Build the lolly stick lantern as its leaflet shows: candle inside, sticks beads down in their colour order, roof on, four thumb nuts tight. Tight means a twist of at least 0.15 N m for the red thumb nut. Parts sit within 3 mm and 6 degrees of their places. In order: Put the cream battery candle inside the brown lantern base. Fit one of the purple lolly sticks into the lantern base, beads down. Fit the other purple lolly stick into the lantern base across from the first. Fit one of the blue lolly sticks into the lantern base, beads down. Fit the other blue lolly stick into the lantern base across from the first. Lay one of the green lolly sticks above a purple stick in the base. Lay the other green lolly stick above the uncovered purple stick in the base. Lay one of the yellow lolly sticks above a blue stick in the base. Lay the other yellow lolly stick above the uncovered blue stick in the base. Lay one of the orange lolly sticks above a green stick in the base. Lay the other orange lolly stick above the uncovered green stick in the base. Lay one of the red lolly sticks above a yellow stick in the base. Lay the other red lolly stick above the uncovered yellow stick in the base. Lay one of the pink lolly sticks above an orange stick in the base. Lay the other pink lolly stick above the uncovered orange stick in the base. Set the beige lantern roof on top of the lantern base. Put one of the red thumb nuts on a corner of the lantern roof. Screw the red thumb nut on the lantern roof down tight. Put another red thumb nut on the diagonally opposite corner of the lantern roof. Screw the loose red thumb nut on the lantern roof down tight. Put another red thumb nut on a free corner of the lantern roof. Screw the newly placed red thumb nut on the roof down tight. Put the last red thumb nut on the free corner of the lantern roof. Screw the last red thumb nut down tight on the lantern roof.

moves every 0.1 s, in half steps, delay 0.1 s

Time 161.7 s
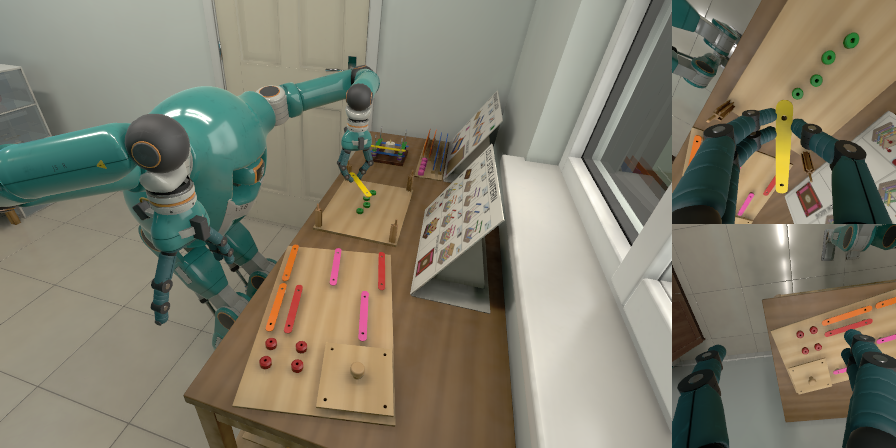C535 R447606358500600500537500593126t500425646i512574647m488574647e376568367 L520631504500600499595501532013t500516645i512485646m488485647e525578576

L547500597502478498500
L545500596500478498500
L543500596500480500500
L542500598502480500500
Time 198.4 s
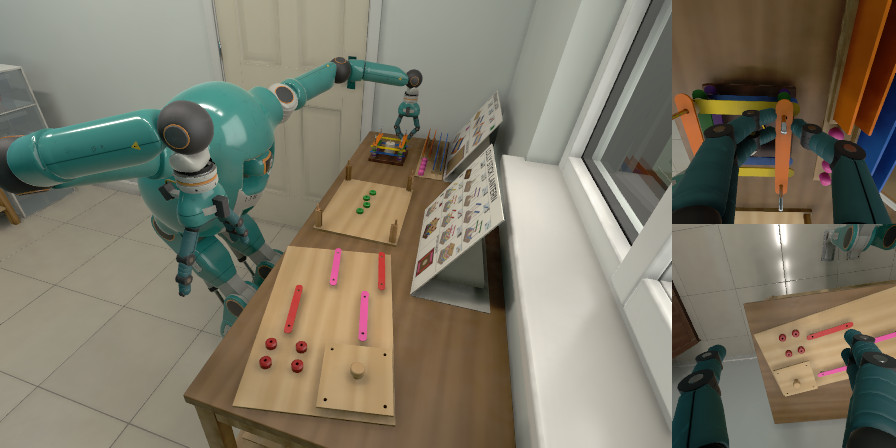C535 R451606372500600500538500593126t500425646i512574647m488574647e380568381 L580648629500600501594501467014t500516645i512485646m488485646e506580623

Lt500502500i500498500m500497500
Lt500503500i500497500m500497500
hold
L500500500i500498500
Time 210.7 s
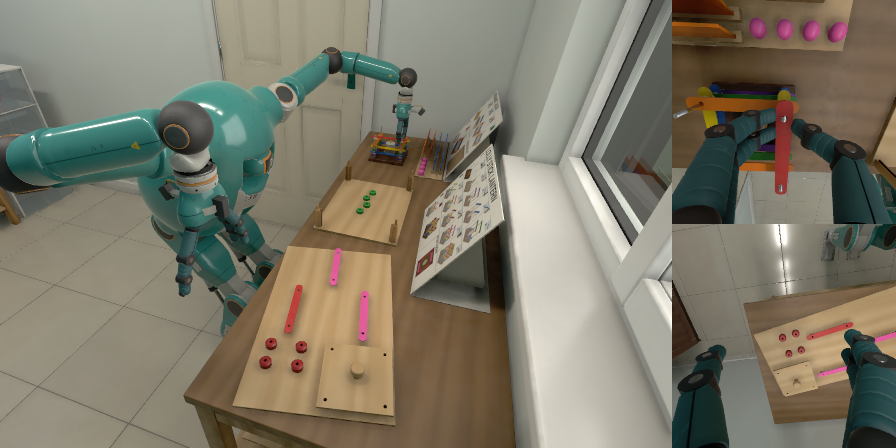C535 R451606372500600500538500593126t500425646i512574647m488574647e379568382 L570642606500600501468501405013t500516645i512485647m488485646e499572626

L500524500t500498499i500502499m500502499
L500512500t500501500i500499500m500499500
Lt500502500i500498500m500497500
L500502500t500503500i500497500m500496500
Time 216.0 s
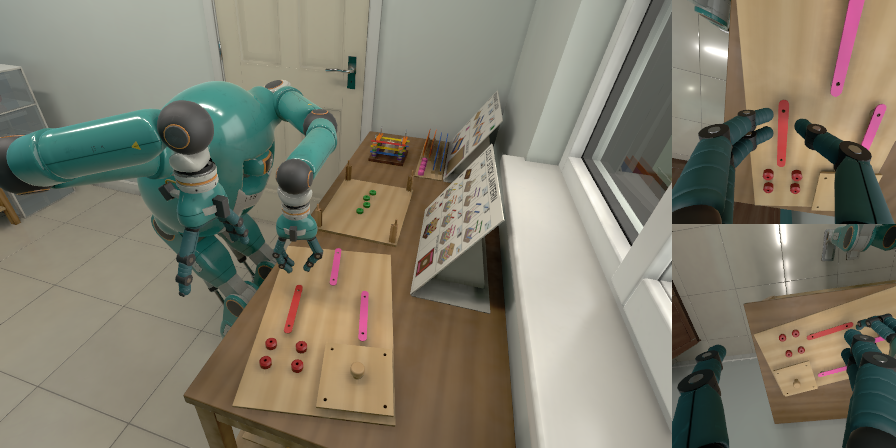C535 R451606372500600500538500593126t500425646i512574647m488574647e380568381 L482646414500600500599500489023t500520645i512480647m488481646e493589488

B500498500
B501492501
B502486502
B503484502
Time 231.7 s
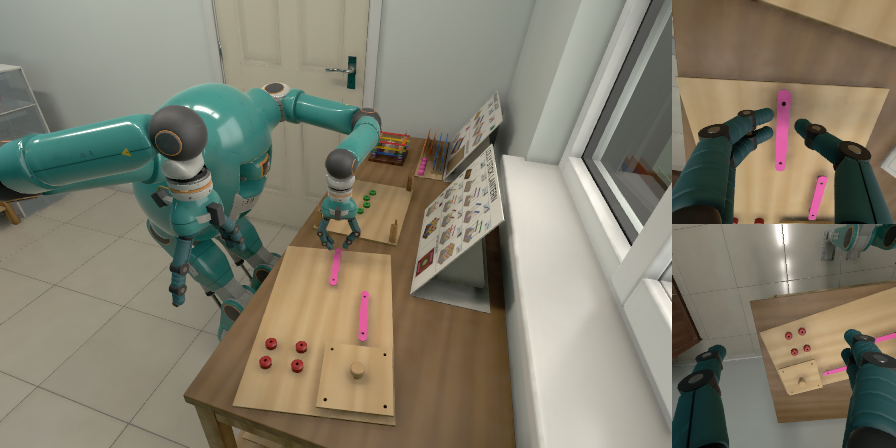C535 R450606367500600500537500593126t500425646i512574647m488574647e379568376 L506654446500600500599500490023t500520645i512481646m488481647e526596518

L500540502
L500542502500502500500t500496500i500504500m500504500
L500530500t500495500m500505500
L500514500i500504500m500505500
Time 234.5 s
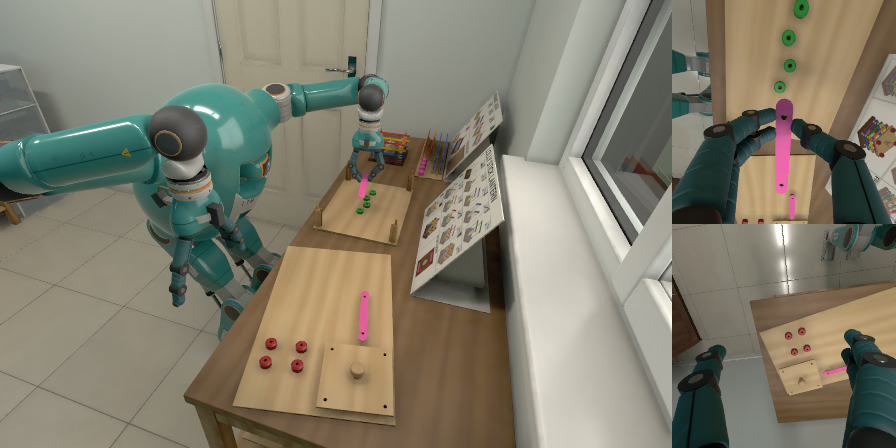C535 R450606367500600500537500593126t500425646i512574647m488574647e379569376 L528631503500600499598500483013t500515645i512485647m488485647e532583577

L538498601
L538502601500504500500
L540500601
L540500601502502500500
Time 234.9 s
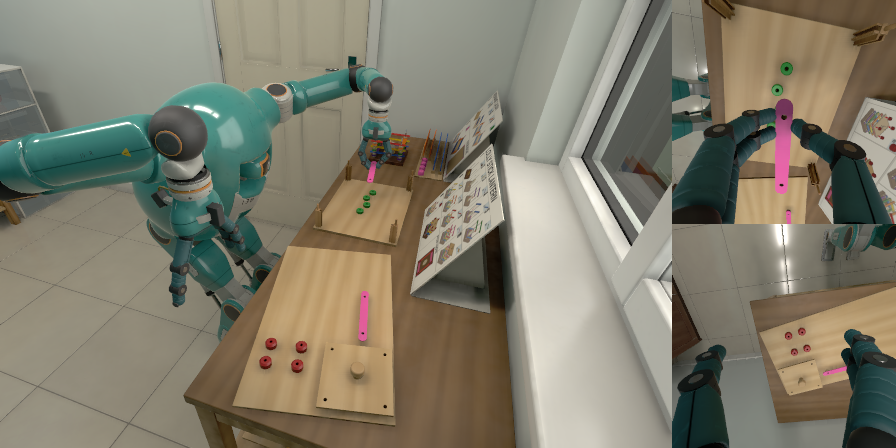C535 R450606367500600500537500593126t500425646i512574647m488574647e379568376 L536631525500600499598500480013t500515645i512485647m488485647e522581598

L538500601502504500500
L538500601
L538500601500504498500
L538500601
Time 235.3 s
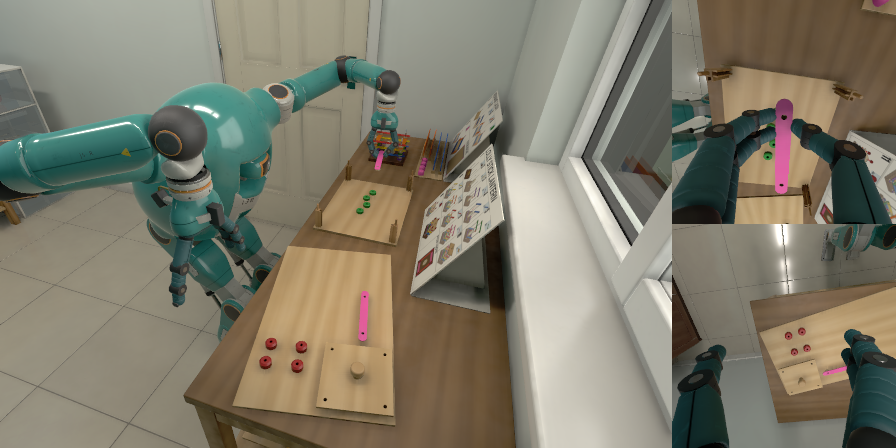C535 R450606367500600500537500593126t500425646i512574647m488574647e379568376 L545631548500600500597500478013t500515645i512485647m488485647e508576613

L540500601500502500500
L540500601500504500500
L538500601
L538502601502504498500
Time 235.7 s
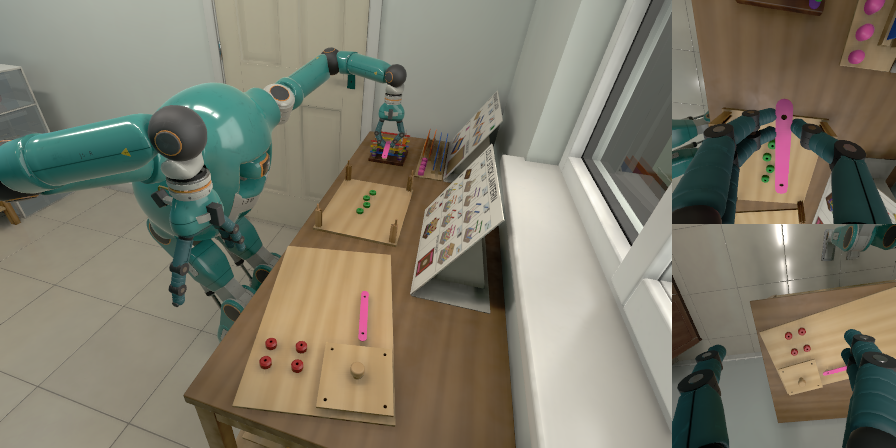C535 R450606367500600500537500593126t500425646i512574647m488574647e379568376 L553631570500600499597500475013t500515645i512485647m488485647e497571620

L538504601502504498500
L538504601
L538506599500504500500
L538508599
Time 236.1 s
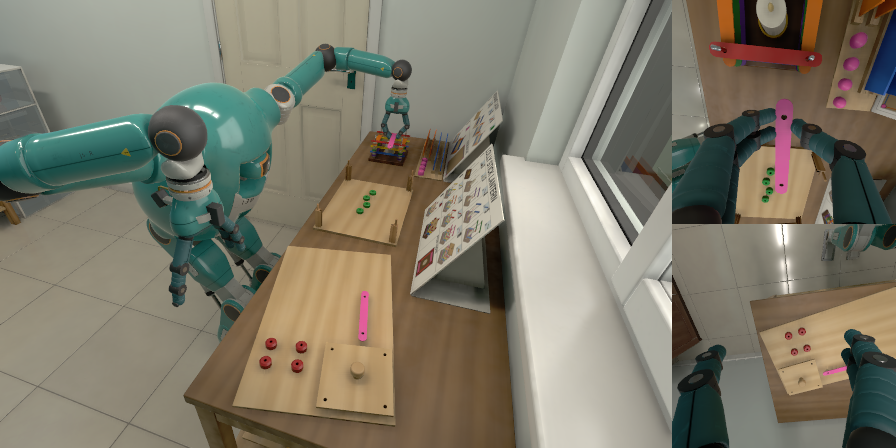C535 R450606367500600500537500593126t500425646i512574647m488574647e379568376 L562631593500600500596500473013t500515645i512485647m488485647e493569622

L538508599502504498500
L538508601502504498500
L536508597
L528508575500502500500
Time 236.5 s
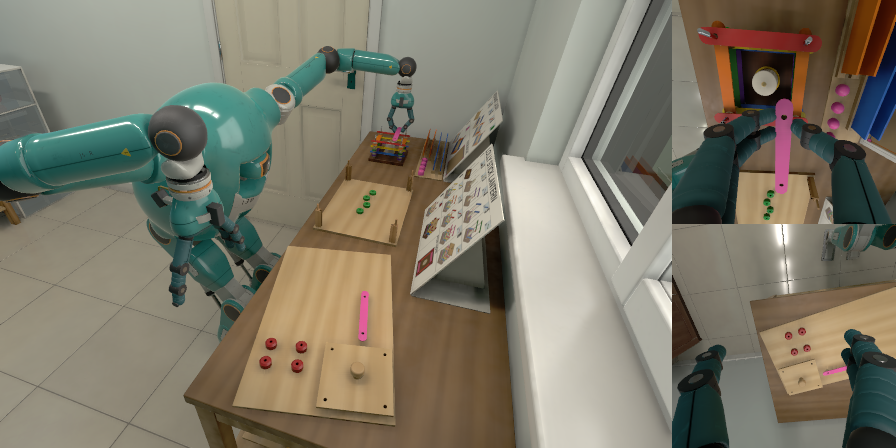C535 R450606367500600500537500593126t500425646i512574647m488574647e379568376 L570633615500600500595500470013t500515645i512485647m488485647e496572621

L521504551
L511502527502502498500
hold
hold
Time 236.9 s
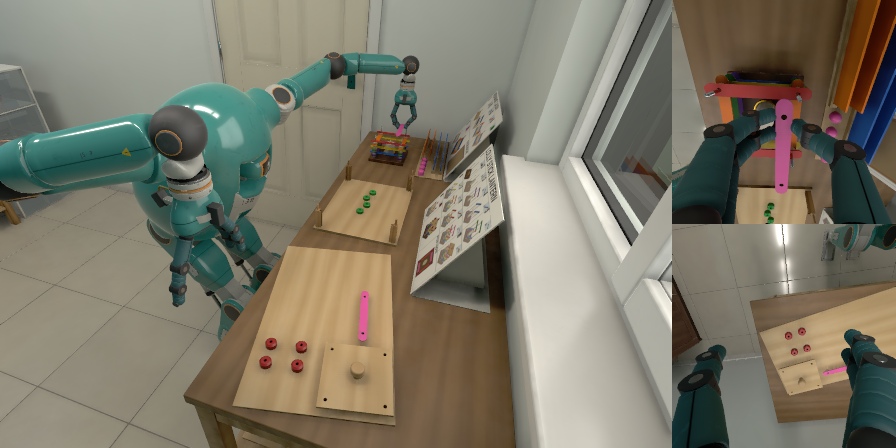C535 R450606367500600500537500593126t500425646i512574647m488574647e379568376 L575634627500600499595500469013t500515645i512485647m488485647e501576619

hold
hold
L510500502t500493498i500507497m500507497
L519502506500502500500
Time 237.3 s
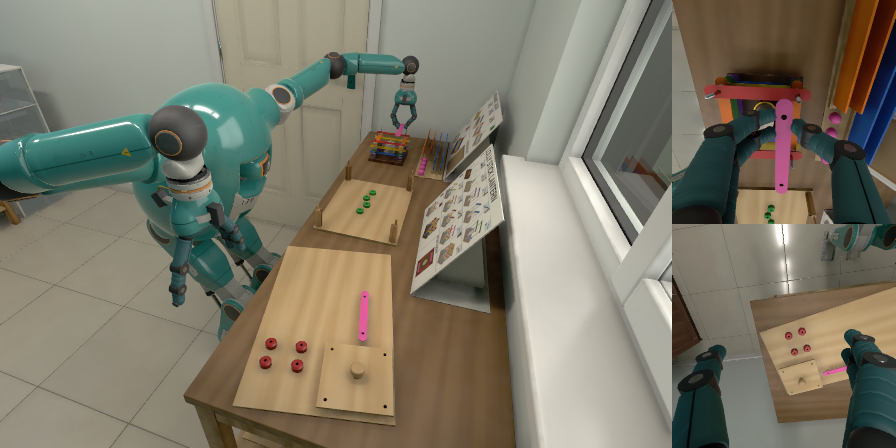C535 R450606367500600500537500593126t500425646i512574647m488574647e379568376 L575634627500600500595500468013t500515645i512485647m488485647e500576619

L526504505
L524504505500502500500
L514504503
L504504501
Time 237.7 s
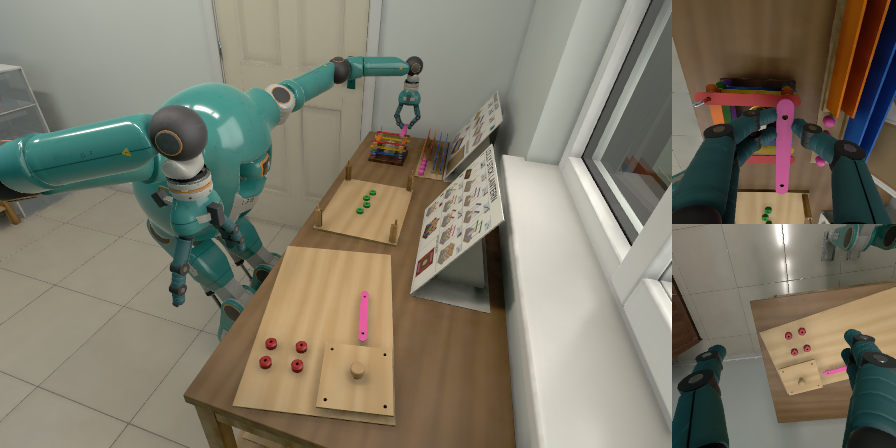C535 R450606367500600500537500593126t500425646i512574647m488574647e379568376 L579635628500600500594500467014t500516646i512486646m488486646e506579616

L500508502
L500512502
L502512500
L500512498
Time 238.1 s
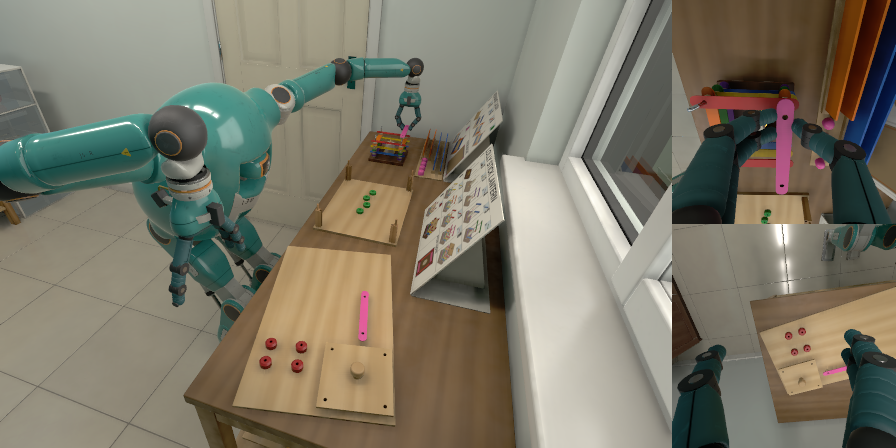C535 R450606367500600500537500593126t500425646i512574647m488574647e379568376 L580636629500600500594500467014t500516646i512486646m488486646e506580616

L500508500
L500504500
hold
Lt500491497m500505499
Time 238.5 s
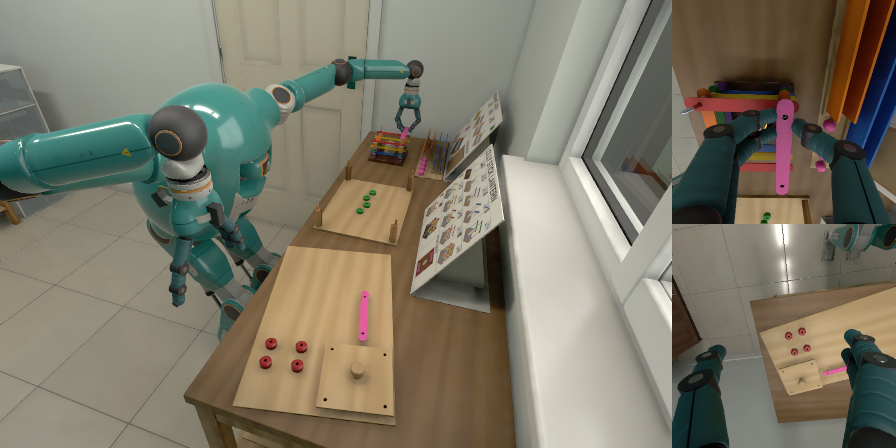C535 R450606367500600500537500593126t500425646i512574647m488574647e379568376 L580638629500600500594500467014t500516646i512485646m488486646e506581616

hold
hold
L500512500
L500522500
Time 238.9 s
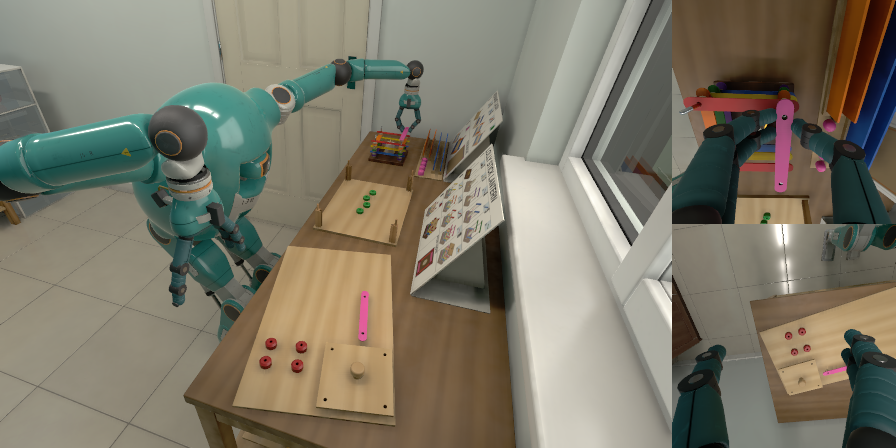C535 R450606367500600500537500593126t500425646i512574647m488574647e379568376 L580638628500600500594500467014t500516646i512485646m488485647e506581616

L500520500
L500510500t500494497i500505498m500505498
L500508500t500498499i500502499m500502499
L500508500t500501500i500499500m500499500
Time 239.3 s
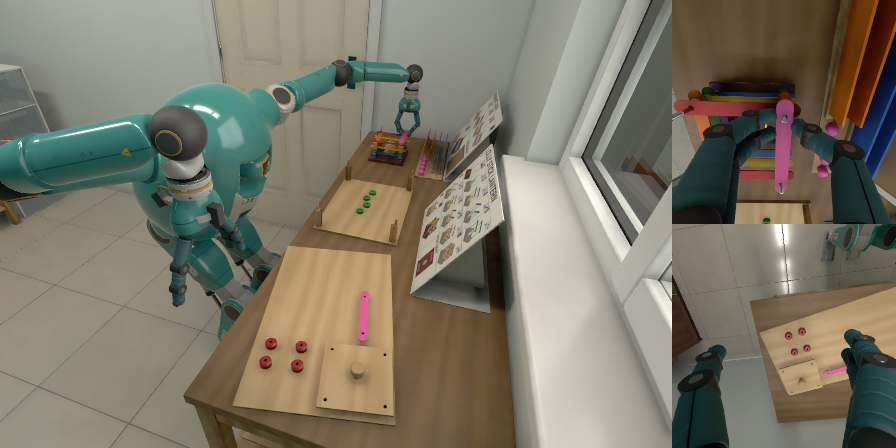C535 R450606367500600500537500593126t500425646i512574647m488574647e379568376 L580642628500600500594500467014t500516646i512485646m488485647e506582616

Lt500502500i500498500m500497500
Lt500503500i500497500m500496500
L500500500t500503500i500497500
Li500498500
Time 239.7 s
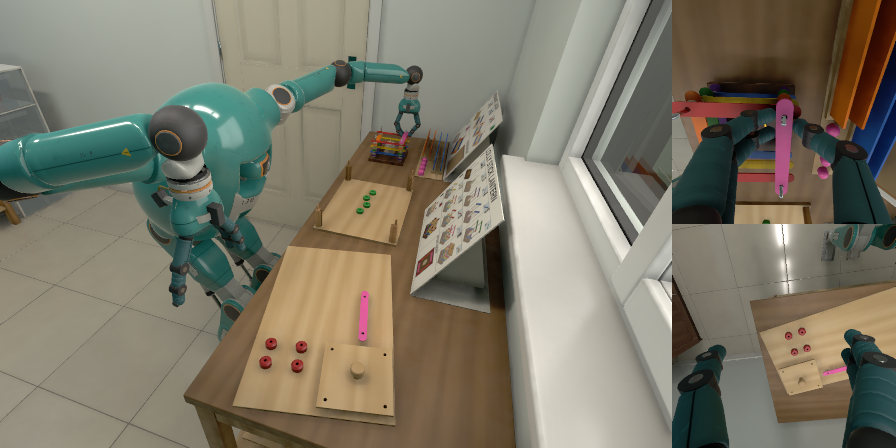C535 R450606367500600500537500593126t500425646i512574647m488574647e379568376 L580643628500600500594500467018t500518646i512483646m488483647e506582616

hold
hold
L500480500
L499458496
L494446477
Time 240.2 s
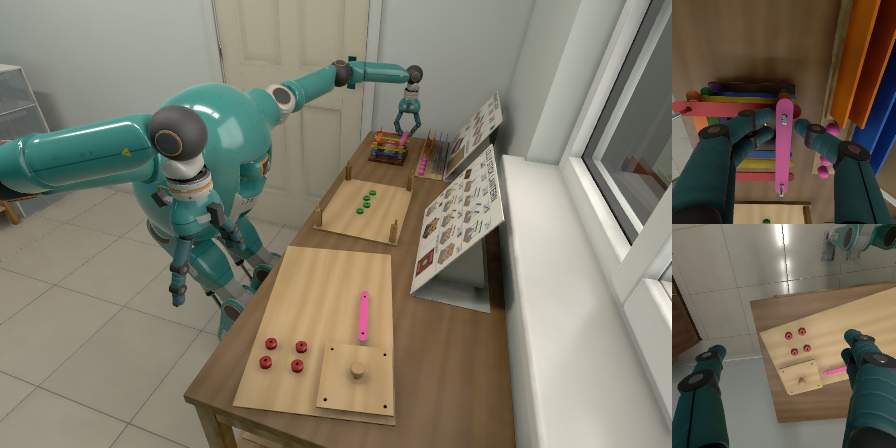C535 R450606367500600500537500593126t500425646i512574647m488574647e379568376 L580642628500600500594500467022t500520646i512481646m488481647e506581616

L487446451
L480466423500498502500
L476488402500496502500
L474500393
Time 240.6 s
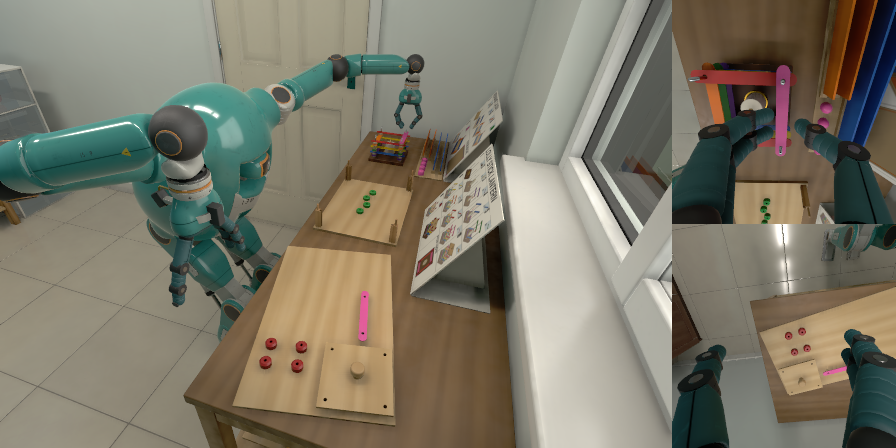C535 R450606367500600500537500593126t500425646i512574647m488574647e379568376 L578631618500600500595500468022t500520646i512481646m488481647e503577618

L474500393500496500500
L476502394498496500500
L476502394498496500500
L474500393
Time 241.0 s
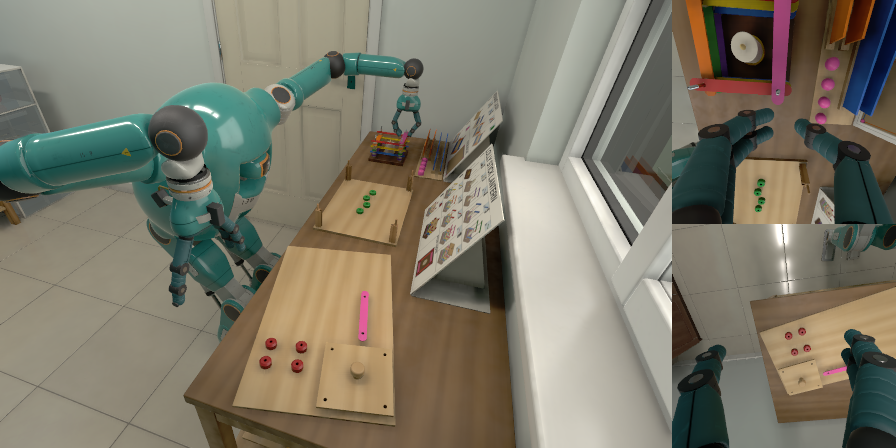C535 R450606367500600500537500593126t500425646i512574647m488574647e379568376 L572631598500600501595500470022t500520646i512481646m488481647e501575619

L473500395500496502500
L475500395
L476502394498496502500e536514472
L476502394
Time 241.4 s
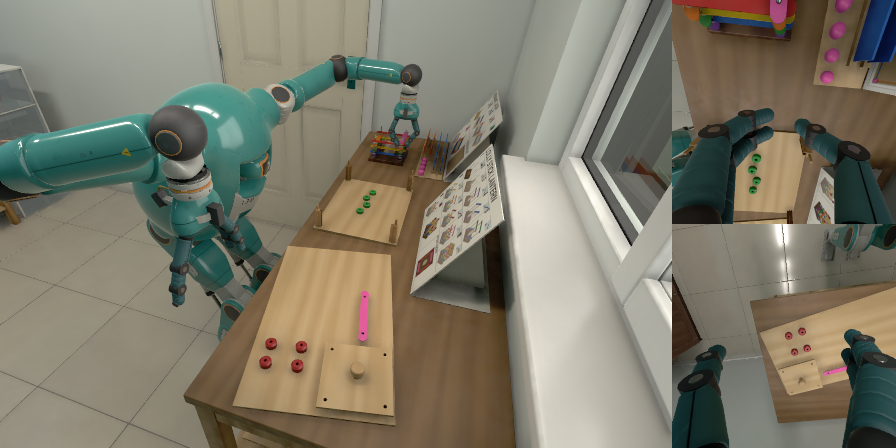C535 R450606367500600500537500593126t500425646i512574647m488574647e379568376 L566631571500600501596500473022t500520646i512481646m488481647e506578615

L474500393500496500500
L473500395500496500500
L476500394
L476500394498496502500
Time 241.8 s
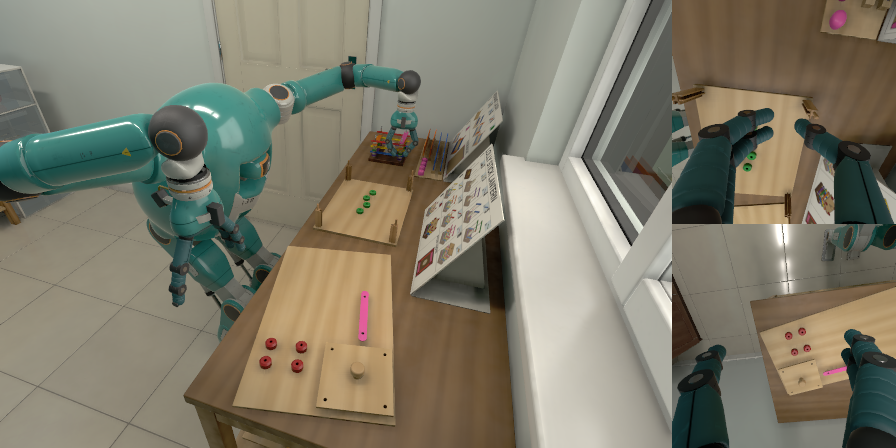C535 R450606367500600500537500593126t500425646i512574647m488574647e379568376 L560632547500600501597500476022t500520646i512481646m488481647e516582607

L474502393
L474502393500496500500e545514425
L474500393500496500500e539506422
L475500395e537512413
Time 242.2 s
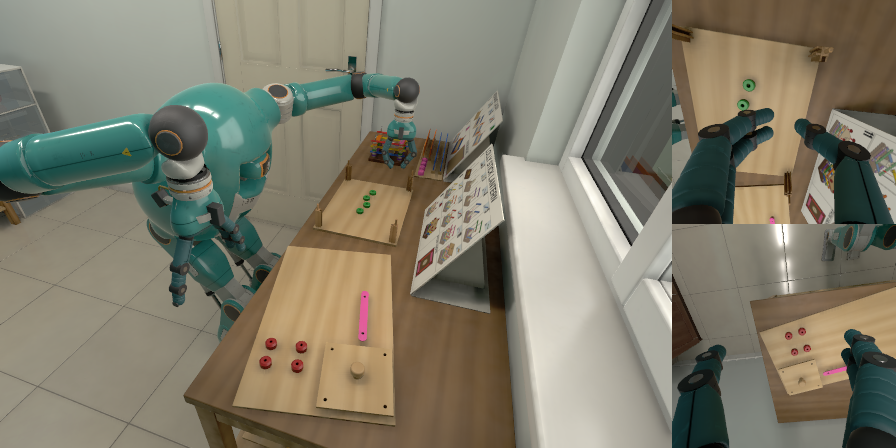C535 R450606367500600500537500593126t500425646i512574647m488574647e379568376 L554632524500600500598500478022t500520646i512481646m488481647e526586591

L475502395500496500500e531510412
L474502393
L474498393498496500500
L474502393
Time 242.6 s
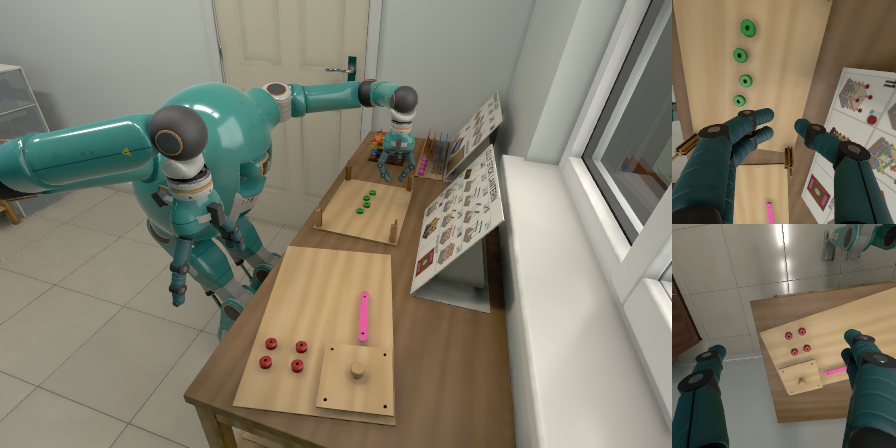C535 R450606367500600500537500593126t500425646i512574647m488574647e379568376 L549632500500600501598500481022t500520646i512481646m488481647e533588571

L476500394498498500500
L476500394500496500500
L473502395500496500500
L473508395498496498500
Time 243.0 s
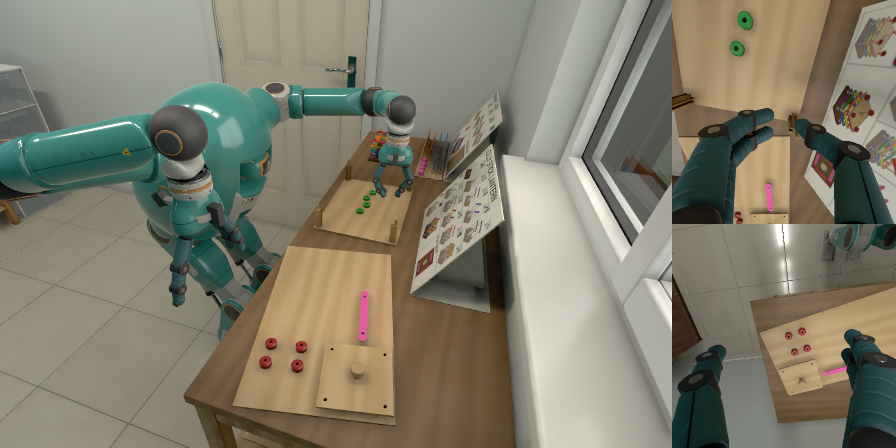C535 R450606367500600500537500593126t500425646i512574647m488574647e379568376 L543632476499600500599501484022t500520646i512481646m488481647e535589549

L475514395
L475522395498498500500
L474532399500496500500
L476544404
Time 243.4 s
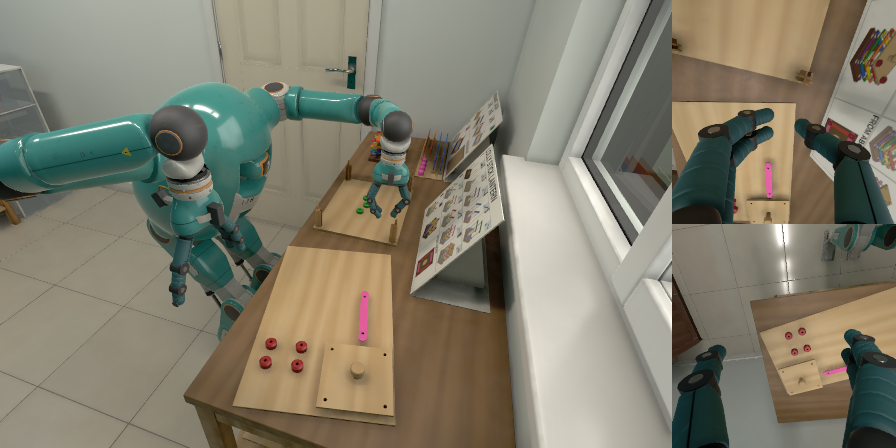C535 R450606367500600500537500593126t500425646i512574647m488574647e379568376 L537635453500600500599500486022t500520646i512481646m488481647e530589526

L479548410498498500500
L483540430498498500500
L491528453498498498500
L496514477
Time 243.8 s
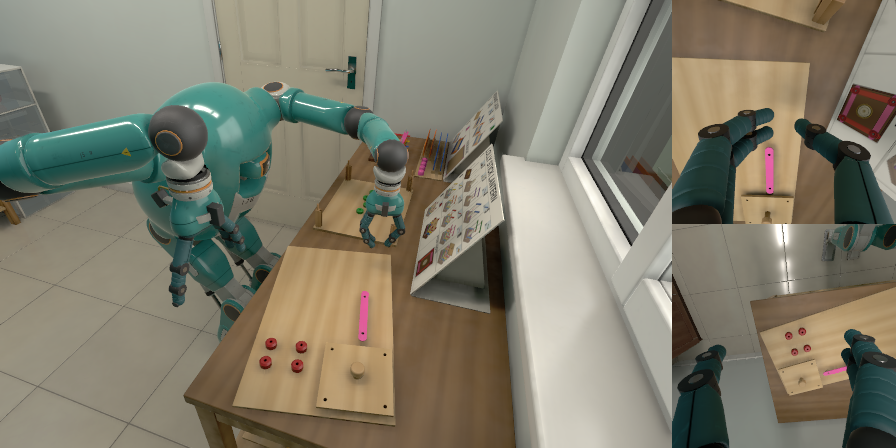C535 R450606367500600500537500593126t500425646i512574647m488574647e379568376 L533644436499600501599501488022t500520646i512481646m488481647e520592507

hold
hold
hold
hold
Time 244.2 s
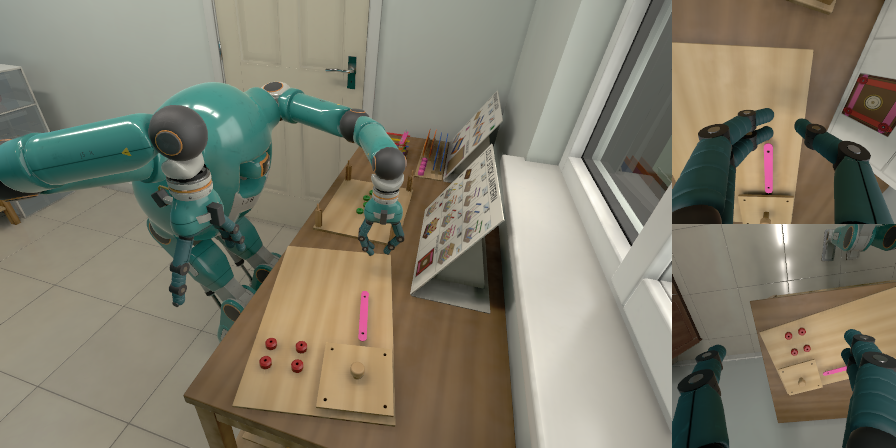C535 R450606367500600500537500593126t500425646i512574647m488574647e379568376 L532646431500600500599500489022t500520646i512481646m488481647e517592504

B500496500
B501489500
B501482500
B501476500
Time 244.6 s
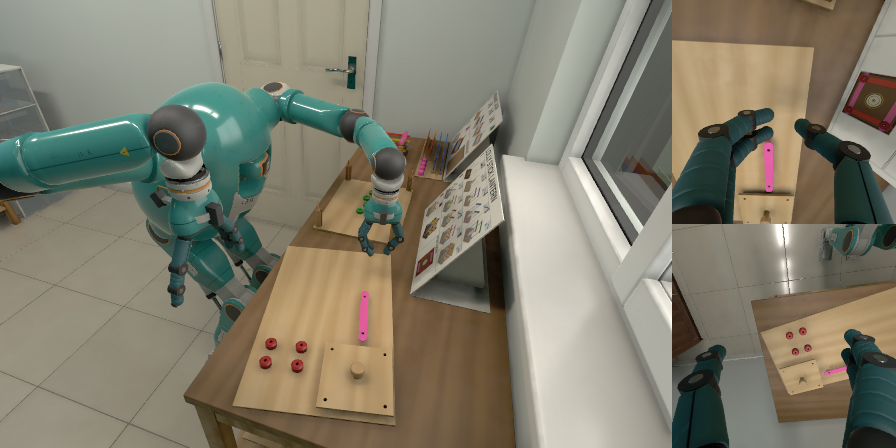C535 R450605365500600500537500593126t500425646i512574647m488574647e378568374 L532646430500600500599500489022t500520646i512481646m488481647e517593503

B501471501
B502468501
B502468501
B501469500
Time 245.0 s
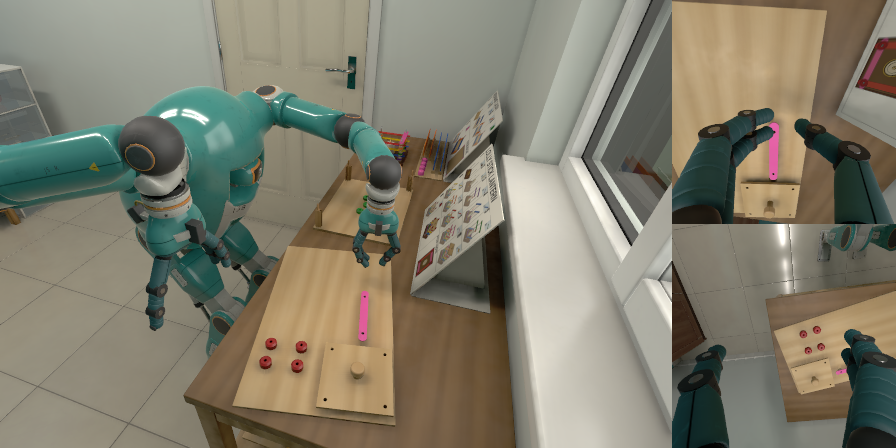C535 R446606354500600500537500593126t500425646i512574647m488574647e374568362 L527646418500600500599500489022t500520646i512481646m488481647e513593491

B501472500
B501477500
B501484500
B501492500
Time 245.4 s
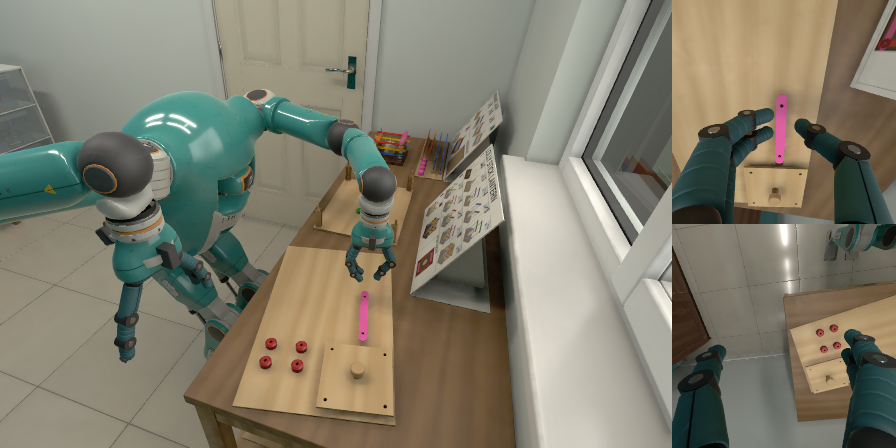C535 R442606341500600500537500593126t500425646i512574647m488574647e370568351 L523646406500600500599500489022t500520646i512481646m488481647e509592480

hold
hold
hold
hold
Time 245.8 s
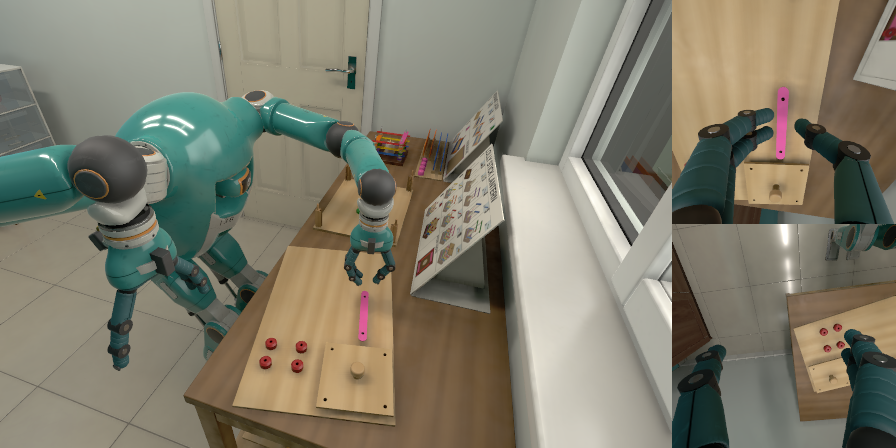C535 R441606340500600500537500593126t500425646i512574647m488574647e370568349 L523646405500600500599500489022t500520646i512481646m488481647e508592478

hold
L500516500
L498530500
L498536500
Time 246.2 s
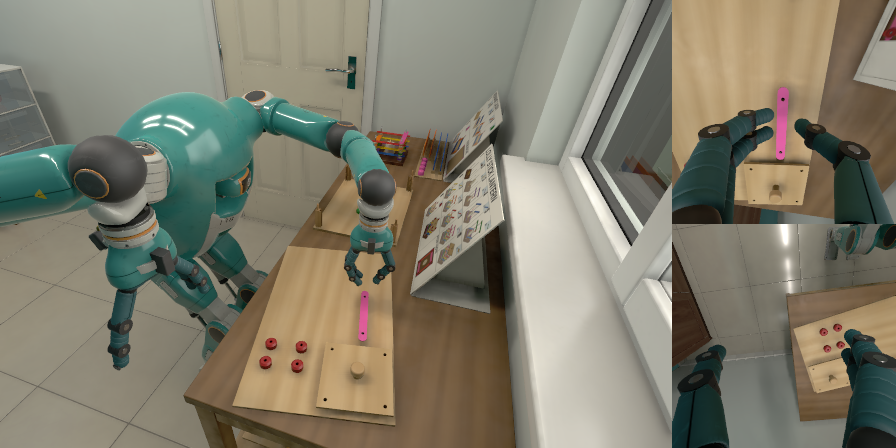C535 R441606340500600500537500593126t500425646i512574647m488574647e370568349 L523647405500600500599500489022t500520646i512481646m488481647e508593478

L498534500
L500520498
L500506500
hold
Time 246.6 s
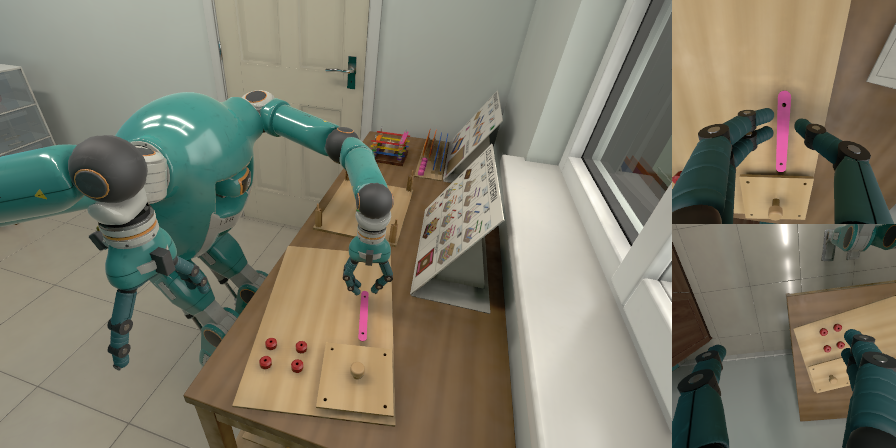C535 R441606340500600500537500593126t500425646i512574647m488574647e370568349 L522654404500600500599500489022t500520646i512481646m488481647e508597477

L500500500
hold
hold
hold
L500514502
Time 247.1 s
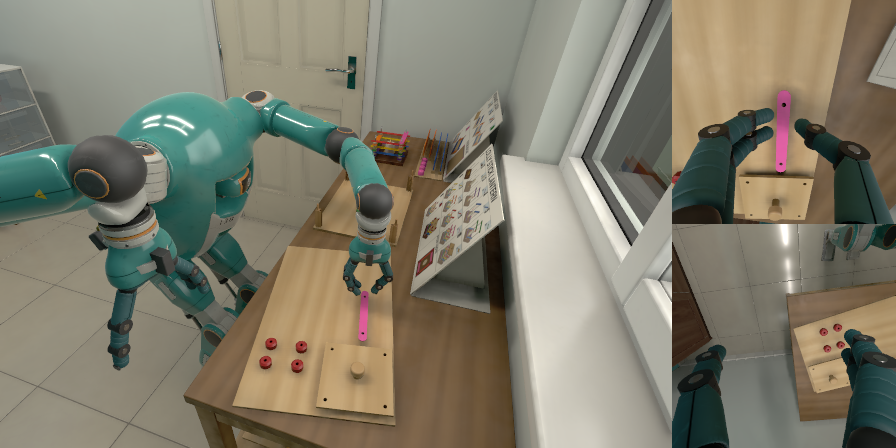C535 R441606340500600500537500593126t500425646i512574647m488574647e370568349 L522654404500600500599500489022t500520646i512481646m488481647e508597478

L500530502
L500540500500498500500
L500538500t500495500i500503501m500504500
L500528500i500504501m500505500
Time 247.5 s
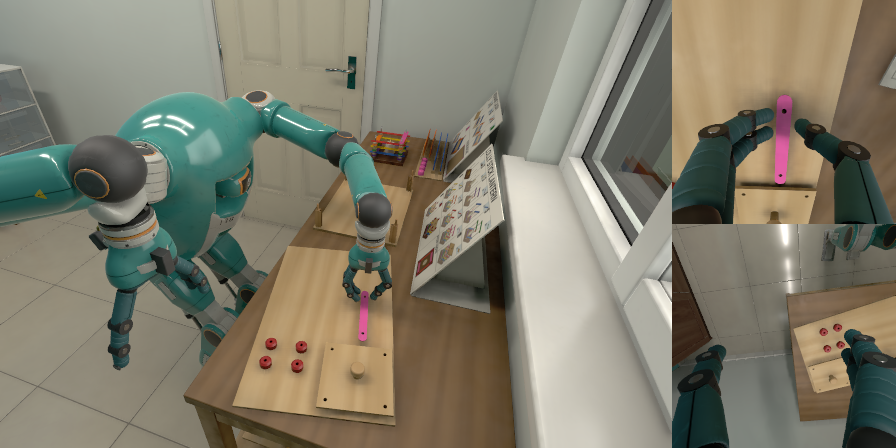C535 R441606340500600500537500593126t500425646i512574647m488574647e370568349 L522661404500600500599500490022t500520646i512481646m488481647e508600478

L500516500t500495500i500504500m500505500
Lt500495500i500506500m500505500
L500502500t500498499i500502499m500502499
Lt500495498i500504499m500504499
Lt500492496i500506497m500506497
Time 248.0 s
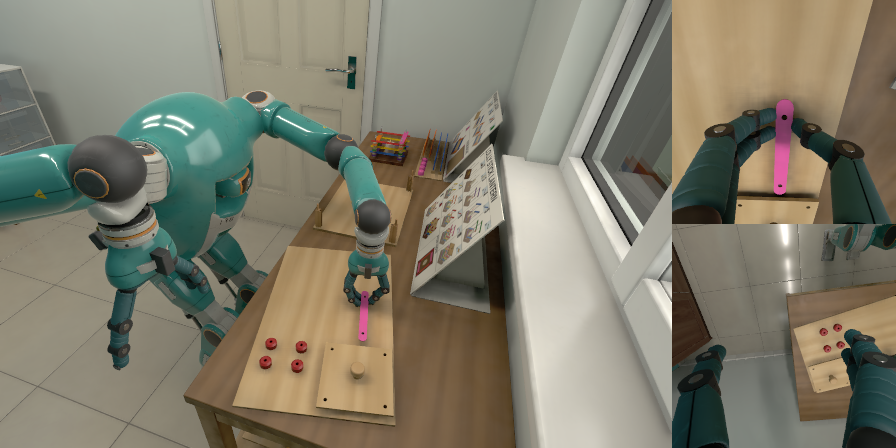C535 R441606340500600500537500593126t500425646i512574647m488574647e370568349 L522663404500600500599500490015t500516646i512484647m488484647e507602478

Lt500491496i500507497m500507497
Lt500491496m500508497
L500498500t500491497i500507498
L500486500m500507498
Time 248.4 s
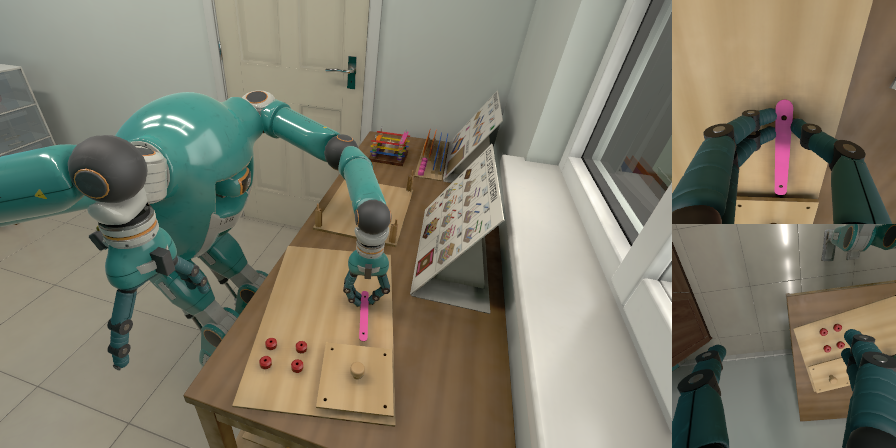C535 R441606340500600500537500593126t500425646i512574647m488574647e370568349 L522664404500600500599500490013t500515645i512485646m488485646e507602478

L500466502
L502442513
L507428528500502500500
L509426547
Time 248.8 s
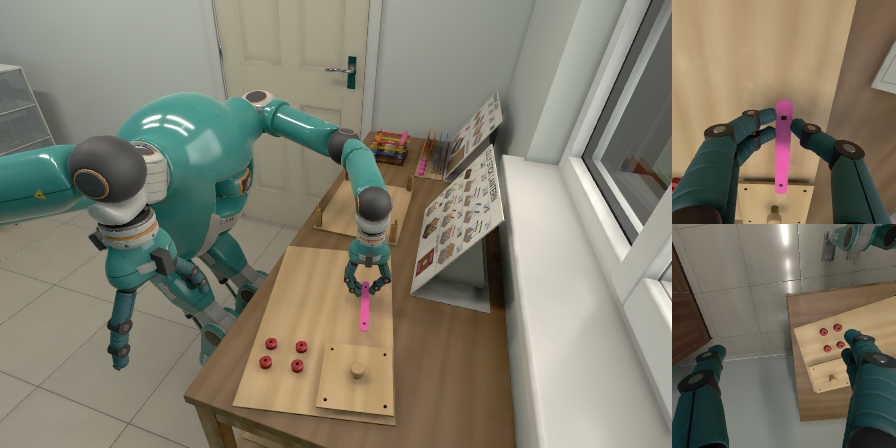C535 R441606340500600500537500593126t500425646i512574647m488574647e370568349 L523654406501600500599499489013t500515645i512485647m488485647e509598479

L511432561500502500500
L514436566502502500500
L512440563502502502500
L509454549
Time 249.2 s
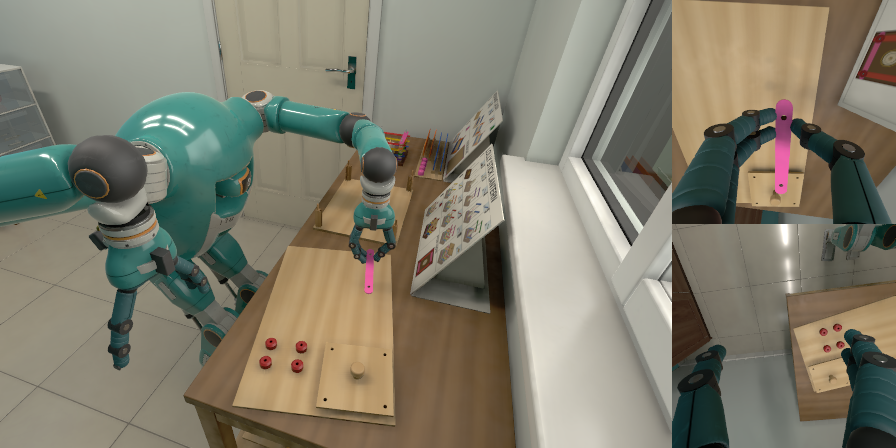C535 R441606340500600500537500593126t500425646i512574647m488574647e370568349 L525641418501600500599499488013t500515645i512485647m488485647e517591492

L506472532500502500500
L503486515
hold
hold
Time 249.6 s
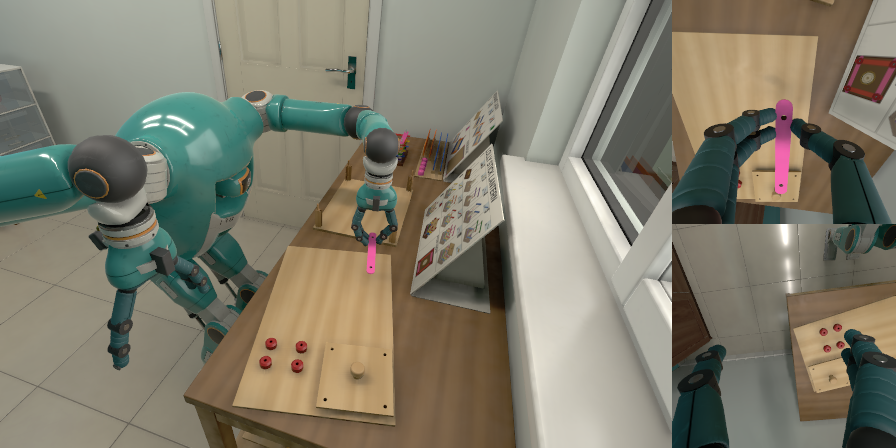C535 R441606340500600500537500593126t500425646i512574647m488574647e370568349 L526634425501600500599499487013t500515645i512485647m488485647e520588499

hold
B500503503
B499509510
B499517518
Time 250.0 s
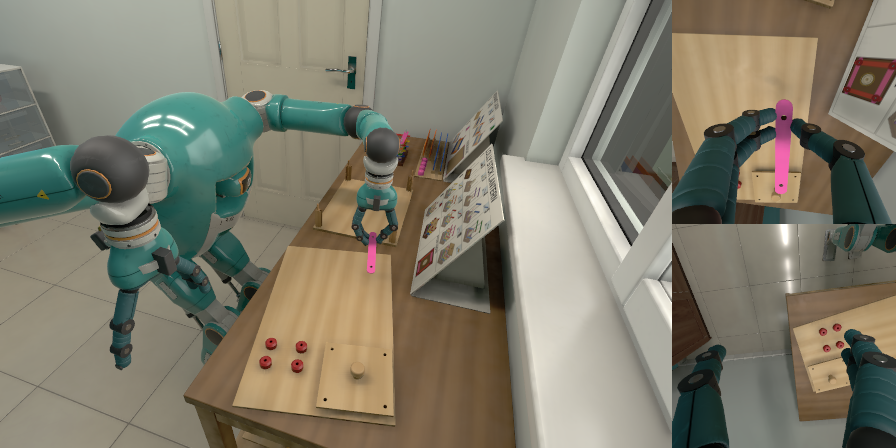C535 R442606340500600500537500593126t500425646i512574647m488574647e370568349 L527634426501600500599499487013t500515645i512485647m488485647e520588500

B498521522
B498519520
B499512512
hold
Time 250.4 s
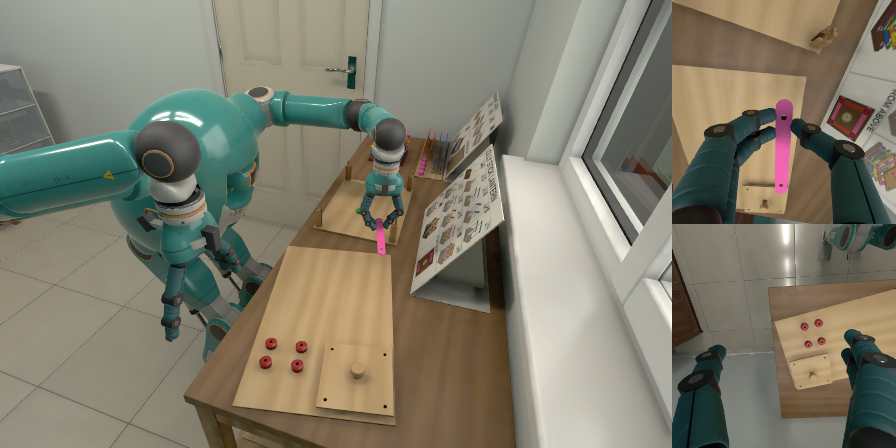C535 R453606351500600500531500595126t500425646i512574647m488574647e380568355 L532634442500600500600500493013t500515645i512485647m488485647e521588514

hold
hold
hold
hold
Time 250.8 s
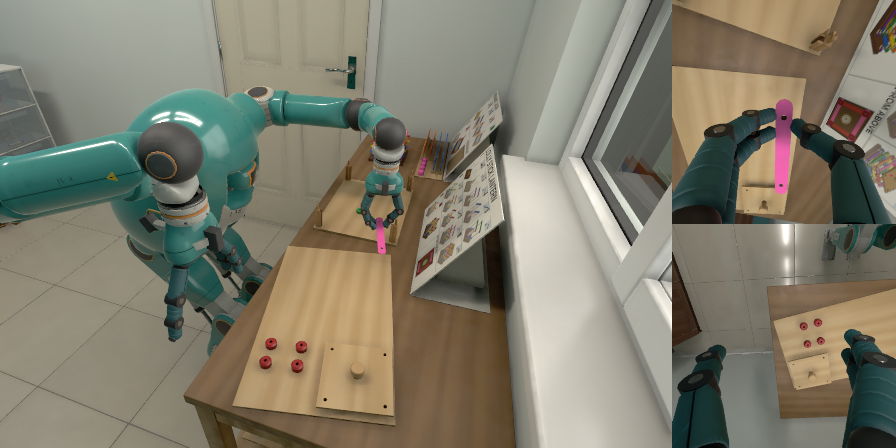C535 R453606351500600500531500595126t500425646i512574647m488574647e381568356 L533634443500600500600499493013t500515645i512485647m488485647e521588516

hold
hold
L502500521
L505500546500502500500
L510500575500504500500
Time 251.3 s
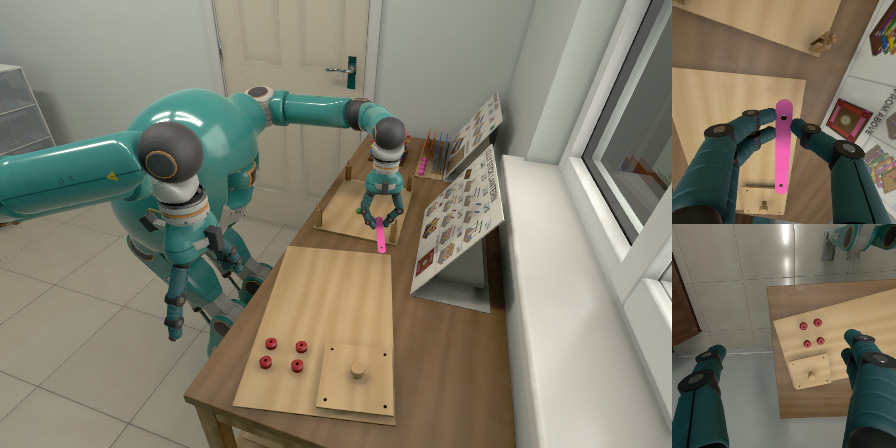C535 R453606351500600500531500595126t500425646i512574647m488574647e381568356 L533634444501600500600499493013t500515645i512485647m488485647e522588517

L512500596500504500500
L514500607500504500500
L514500609
L514500609502504502500
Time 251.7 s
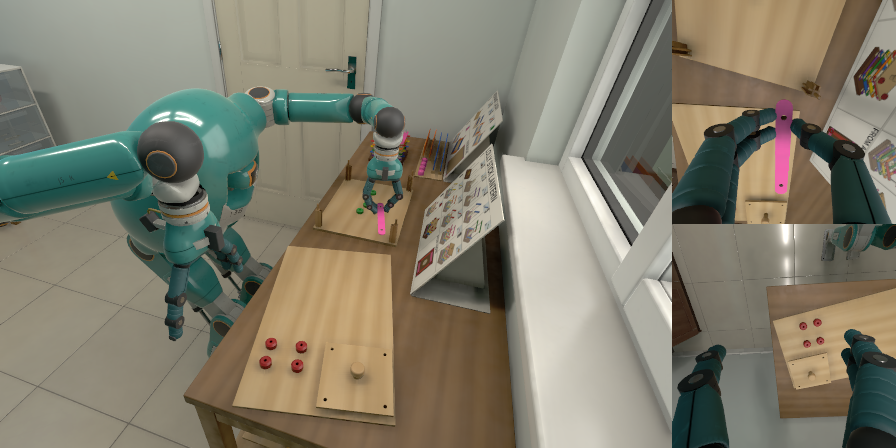C535 R453606352500600500531500595126t500425646i512574647m488574647e381568356 L535634464501600499600499490013t500515645i512485647m488485647e525589537

L514500609502506502500
L514500607
L514500607500504500500
L514500609500504500500
